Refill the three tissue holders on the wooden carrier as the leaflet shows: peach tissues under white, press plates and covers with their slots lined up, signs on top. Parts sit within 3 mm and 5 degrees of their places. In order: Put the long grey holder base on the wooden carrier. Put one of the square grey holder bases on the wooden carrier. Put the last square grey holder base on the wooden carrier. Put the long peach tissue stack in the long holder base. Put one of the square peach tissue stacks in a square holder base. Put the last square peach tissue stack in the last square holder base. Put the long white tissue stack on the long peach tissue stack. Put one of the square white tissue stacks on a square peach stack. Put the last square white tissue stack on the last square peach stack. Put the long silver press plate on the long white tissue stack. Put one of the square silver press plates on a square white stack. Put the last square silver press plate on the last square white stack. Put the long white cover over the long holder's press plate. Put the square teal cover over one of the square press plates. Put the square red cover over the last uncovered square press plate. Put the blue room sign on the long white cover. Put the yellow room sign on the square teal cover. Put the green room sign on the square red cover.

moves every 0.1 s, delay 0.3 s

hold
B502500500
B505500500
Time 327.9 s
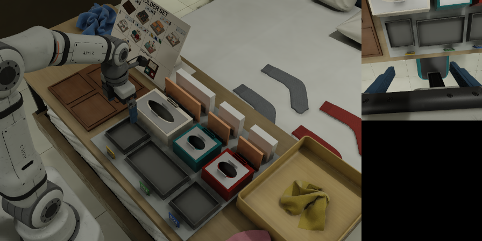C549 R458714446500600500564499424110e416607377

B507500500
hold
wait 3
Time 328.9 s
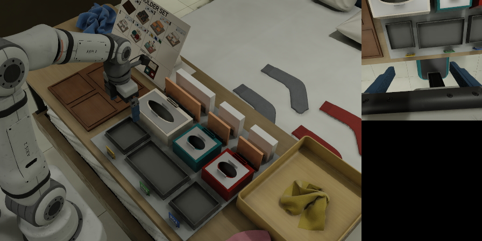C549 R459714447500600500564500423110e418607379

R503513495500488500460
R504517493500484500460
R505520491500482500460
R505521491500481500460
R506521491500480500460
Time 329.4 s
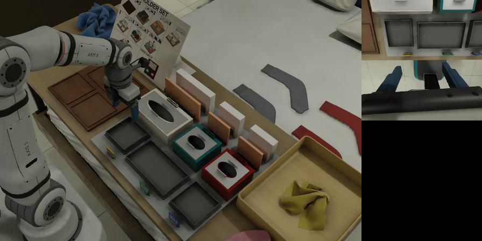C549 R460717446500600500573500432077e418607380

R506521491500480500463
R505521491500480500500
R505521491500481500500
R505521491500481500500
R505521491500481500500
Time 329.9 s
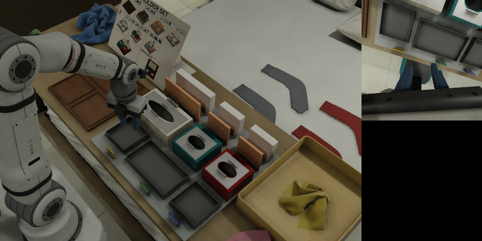C549 R463728441500600500592500460032e422608383

R505521491500480499500
R505521491500480499500
R505521491500480500500
R506521491500481500500
R506521491500481500500
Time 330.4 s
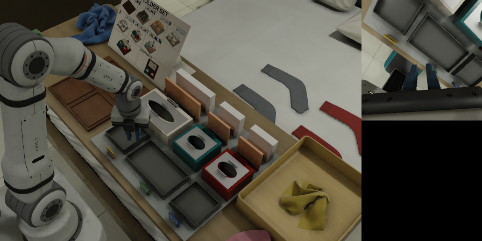C549 R465739436500600500600500494017e427610388

R505521491500481500500
R505521491500481500500
R505521491500480500500
R505521491500480500500
R505521491500481500500
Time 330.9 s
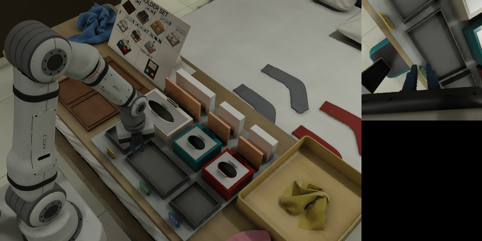C549 R468750432500600499596501528017e434612394

R505521491500482499500
R505521492500483499500
R503520494500488500500
R502518497500493500500
R501512499
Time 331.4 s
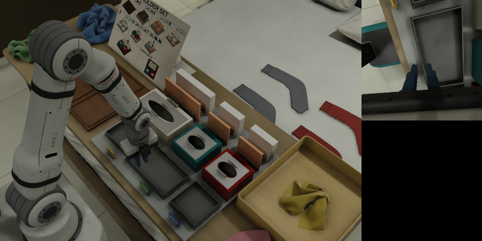C549 R470761427500600499582500558017e442617400

hold
hold
hold
R500507500
R499516499500499500500
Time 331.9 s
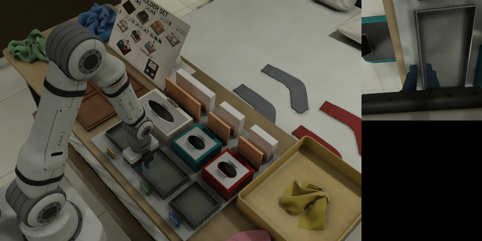C549 R471767426500600499576501565017e448621404

R499521499
R500521500
R500518500
R500516500
R500511500
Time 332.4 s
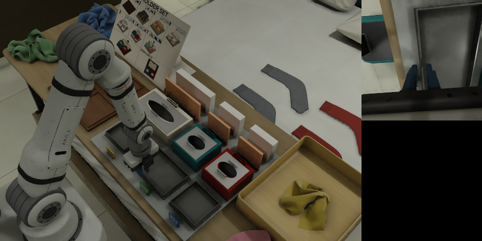C549 R471773426500600499575501566017e451624408

R500506500
R500502499
hold
R500500500
R500500500500500500483
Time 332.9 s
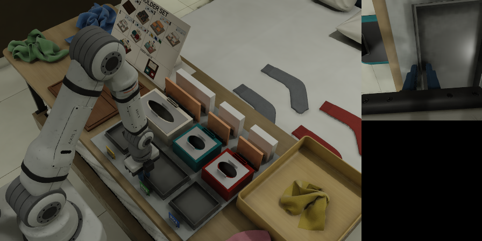C549 R471779426500600499575500566017e456629413

hold
hold
hold
hold
hold
hold
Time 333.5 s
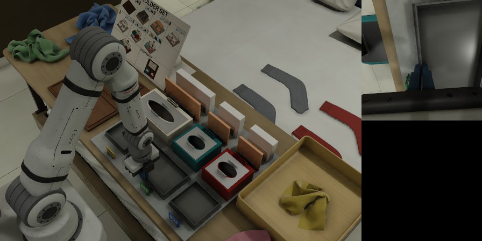C549 R471779426500600499575500566004e456629413

hold
R499490500
R499478501
R497463506
R494453513
R489452524
R485458534
R481470543
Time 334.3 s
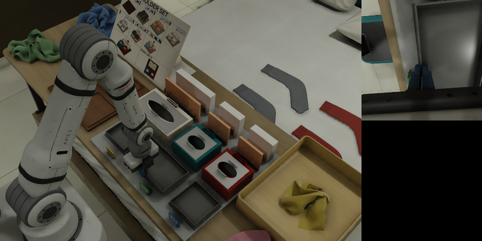C549 R470772427500600499575501566003e451624408

R478479549501500500500
R476487552
R475492553
R476497554
R476499554
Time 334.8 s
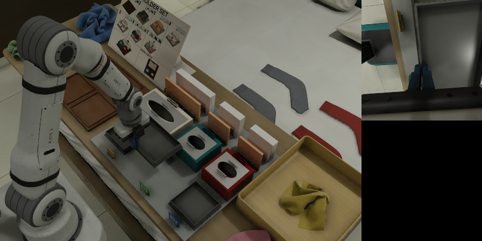C549 R463753444500600499575501566003e435616403

R476500554
R475501554
R475503554
R475504554
R476504554
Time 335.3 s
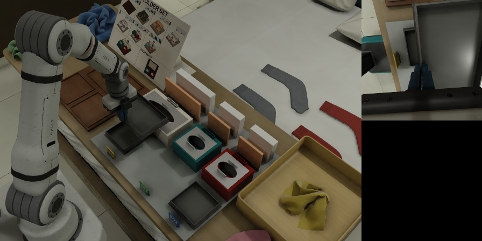C549 R451751471500600499575501566003e429621416

R476505553
R476507553
R476508553
R476509553
R476511552
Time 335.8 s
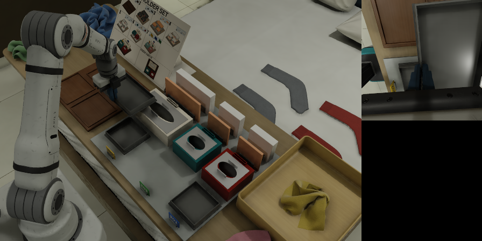C549 R439753498500600499575501566003e425631432

R477516551
R478520549
R481527542
R485532534
R491530520
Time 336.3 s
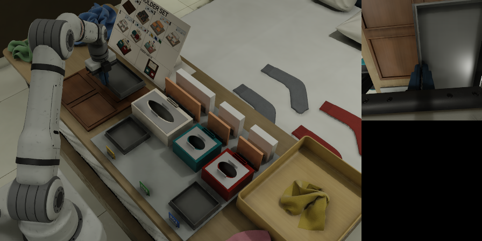C549 R428759525500600499575501566003e419648449

R496523510
R499511502
hold
R501499500
hold
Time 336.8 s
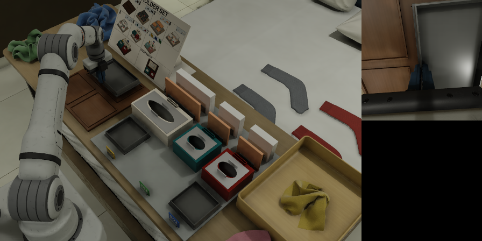C549 R421773540500600499576500566003e416667460

hold
R501505500501500499500
R501509499
R501512499
R501509500500500499512
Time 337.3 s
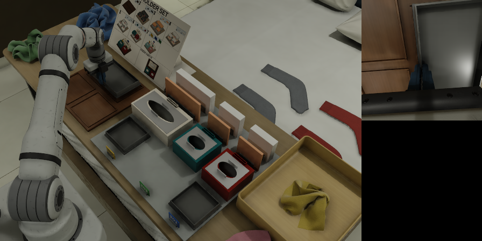C549 R422774540500600500576500566003e416668460

R501505500
R500501500
hold
hold
hold
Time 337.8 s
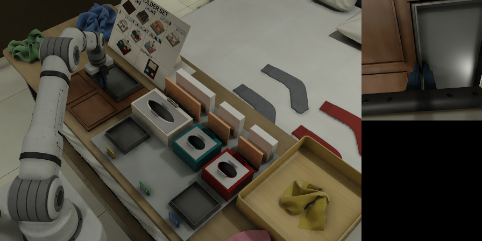C549 R422779540501600500575499566012e416670461

R500490500
R500480498
R504473485
R508474469500500500503
R513481456
R515489449
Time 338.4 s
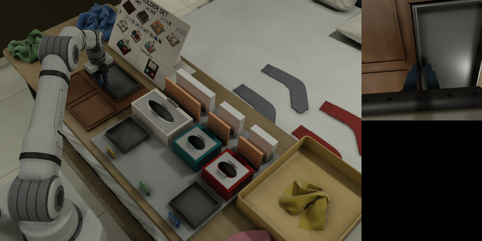C549 R422775540502600500575499566015e416668460

R516496445
R516496444499500500503
R516496444499500500503
R516495445
R515496445
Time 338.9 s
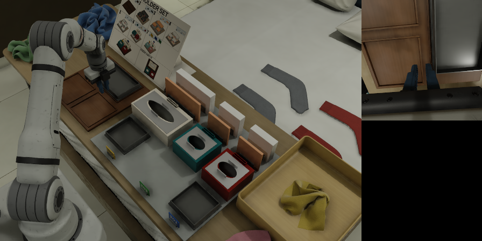C549 R427767518501600501575499566015e419647448

R515496445499499500500
R516496444
R516496445
R515497448
R513500453
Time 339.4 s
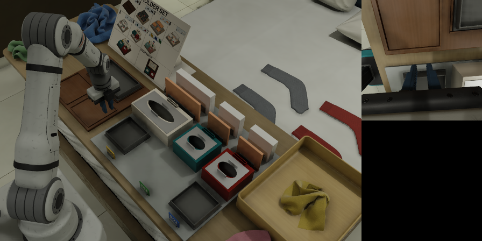C549 R435765490501600500575499566018e423633434

R510506466
R506510480
R502508492
hold
hold
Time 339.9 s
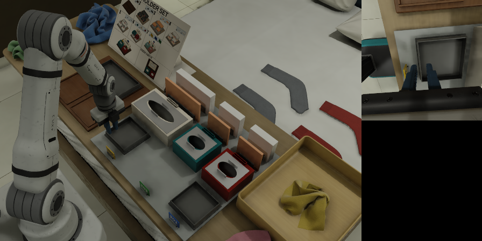C549 R441765466501600500575499566018e427624423

hold
hold
R500508501
R500516500
R500522500
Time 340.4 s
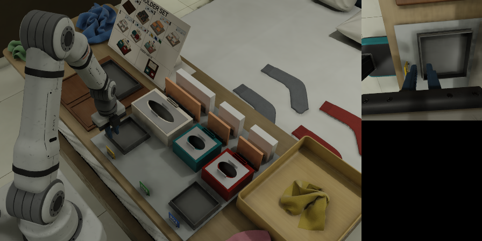C549 R441767464501600499575500566018e428625424

R500521500
R500519500
R500515500
R500511500
R500506500
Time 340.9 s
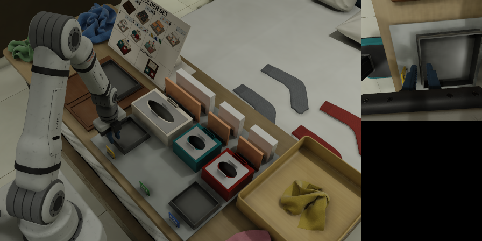C549 R441775464501600499575500566018e430630429

hold
hold
R500500500500500501482
hold
hold
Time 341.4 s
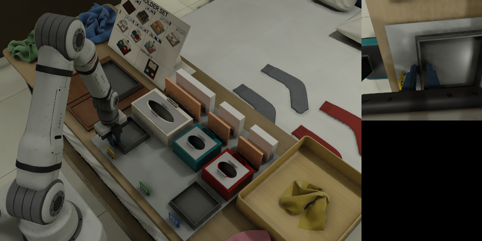C549 R441779464501600499575500566018e431633433

hold
hold
hold
hold
hold
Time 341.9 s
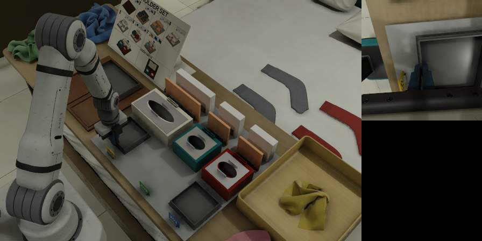C549 R441780464500600499575500566004e431633433

R499490501
R496482504
R485479515
R473483526
R464490536
R461495538
R460499539501500500500
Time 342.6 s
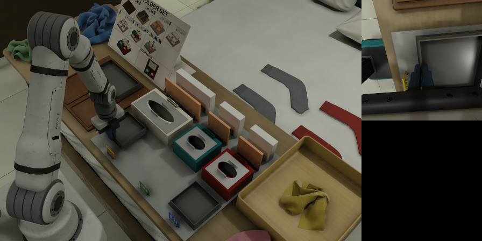C549 R438773468500600499575500566003e429630430

R460499540
R459499540
R460498540
R460499539
R460499539
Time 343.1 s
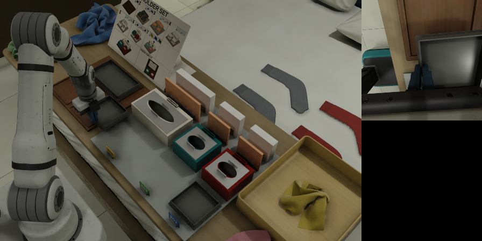C549 R419772488501600499575500566003e416634437

R460498539501501500500
R460498539
R460498539
R460499539
R462500538
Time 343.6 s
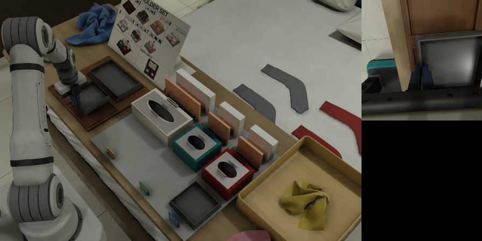C549 R399771508501600499575500566003e405643445

R466503533
R476507523
R487510513
R495508505
R499503502
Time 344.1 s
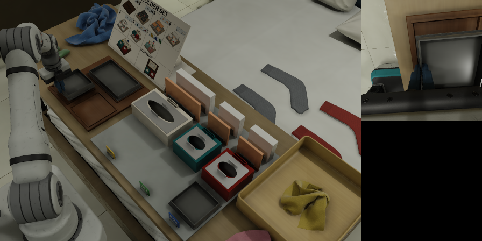C549 R381772527501600500576500566003e395656453

hold
hold
hold
R500504499
R500509499
R500511499
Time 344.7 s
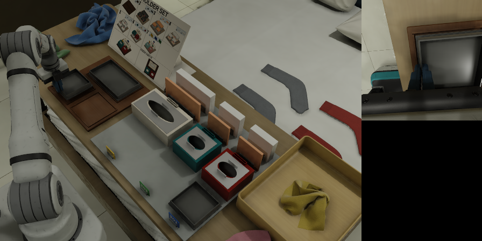C549 R379775529501600500576500566003e393661455

R500509500500500500512
R500505500
hold
hold
hold
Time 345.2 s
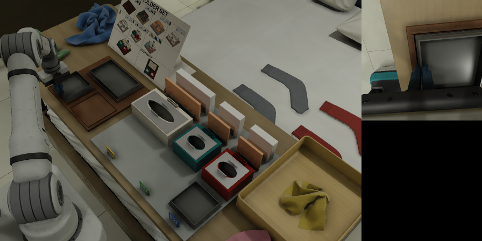C549 R379778529501600500575500566003e393663456

hold
R500490500
R502480498
R513473489500500500503
R527476478
R539484470
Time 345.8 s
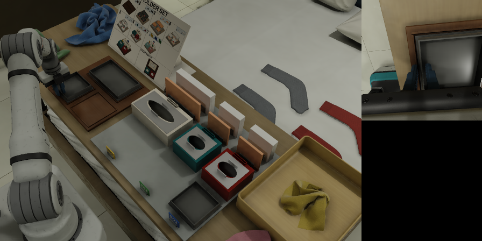C549 R379778529501600500575500566015e393663456

R545492466
R546498464
R547498463
R547498463
R547498463
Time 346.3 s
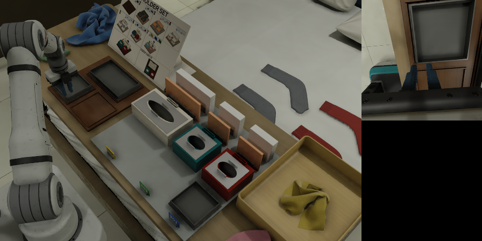C549 R392768518500600500575500566018e400648448

R546499463
R546498463
R547498463
R547498464
R547498464
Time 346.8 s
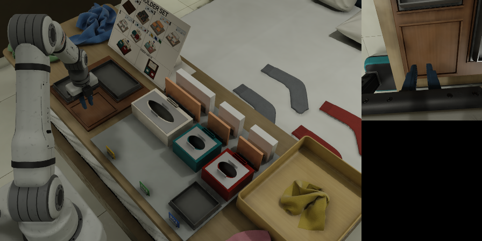C549 R415768499500600500575500566018e413637440

R546498464
R546498463
R547498463
R547498463
R547498463
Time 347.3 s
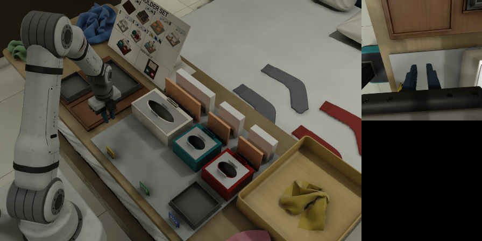C549 R438767480500600500575500566018e426630430

R546498463
R547498464
R547498464
R547497464
R547497463
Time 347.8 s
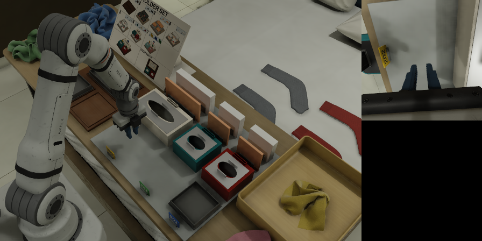C549 R461766461500600500575500566018e439626420

R547498463
R547498464
R547498464
R547498464
R548498464
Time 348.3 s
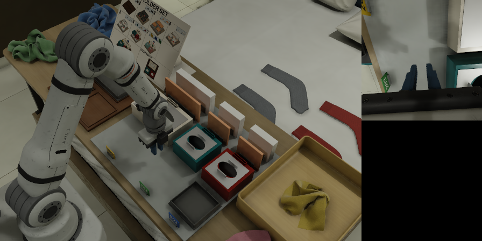C549 R484765442500600500575500566018e452625409

R548498464
R547498464
R545499465
R541501469
R530506477
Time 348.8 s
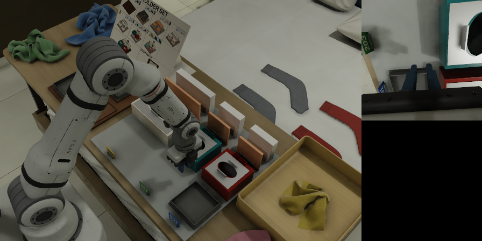C549 R508764423500600500575500566018e463626398

R517510487
R507508495
R502504499
hold
hold
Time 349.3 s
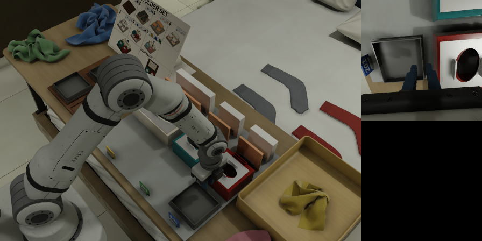C549 R524766409500600500575500566018e473631391

hold
R500507500
R500516500
R499522501
R499522501
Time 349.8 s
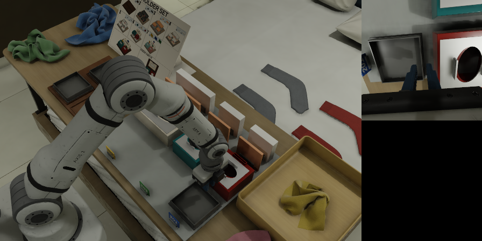C549 R525767409500600499575500566018e474632391

R499520500
R500516499
R500511500
R500506500
R500503500
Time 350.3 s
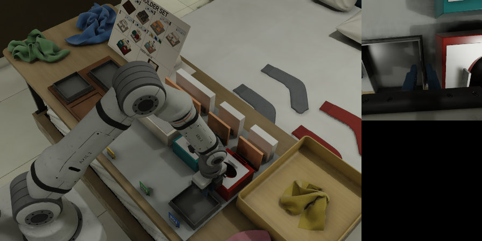C549 R525777409500600499575500566018e479637393

hold
hold
R500500500500500500482
hold
hold
R500499500
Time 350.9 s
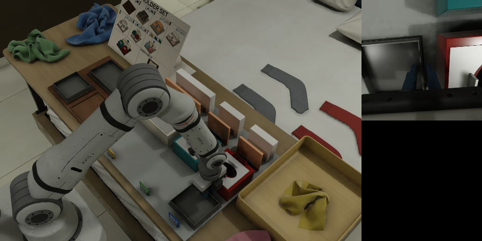C549 R525780409500600499575500566018e481640393

hold
hold
hold
hold
hold
R498489501
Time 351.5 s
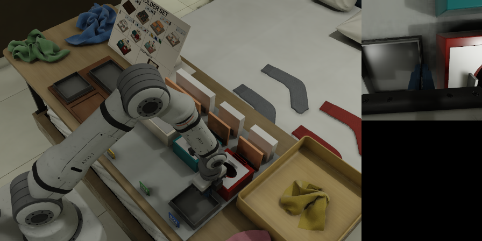C549 R525780409500600500575500566003e481640393

R495480505
R483476517
R471479530
R463484540
R459489542
R458492543
R459492544
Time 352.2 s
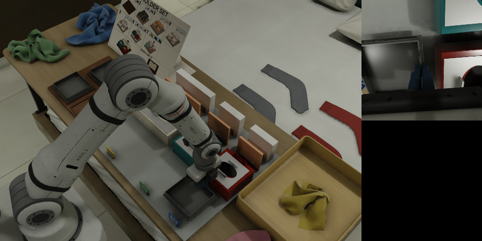C549 R519772415501600500575500566003e474633396

R458493544
R458494543
R458495543
R458495544
R458496544
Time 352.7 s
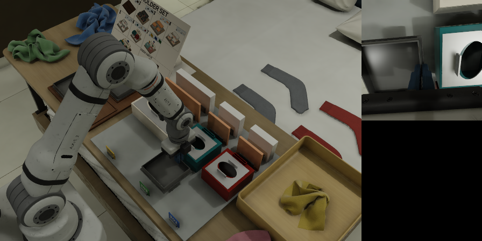C549 R499767437501600499576500566003e460629407

R458498544
R458499544
R458500545
R458500545
R458501544
